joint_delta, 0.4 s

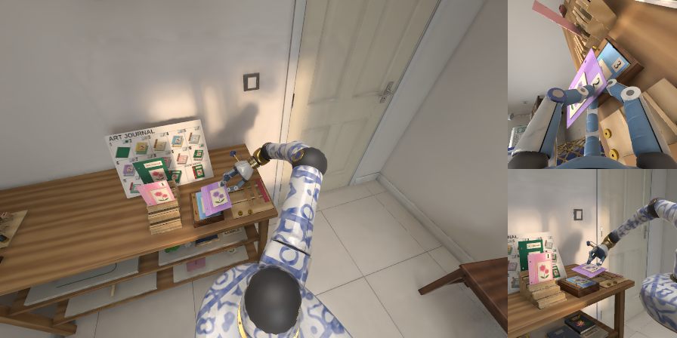R joints -115 -71 -139 71 17 75 57, 536 -178 931, 23 86 -46, -12 -45 -89, 8, tips 0 -5 143, 14 7 147, -13 8 148. Torso joints 574. Base. Camera 3 98 1602, 55 -46 -70, -65 -76 0

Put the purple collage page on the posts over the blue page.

R497463517446463534553492t500507496i497493497m502492498 B500500500
